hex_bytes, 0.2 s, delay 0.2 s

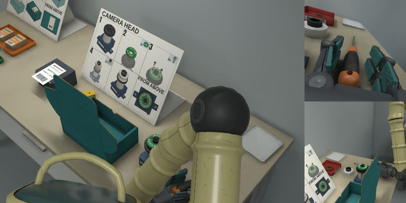R 118 1018 671, 84 19 51, 52 0 -85, 58. Camera 1832, 0 70 72, 100 -1 0

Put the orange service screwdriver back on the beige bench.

83380480B80355E8077C6
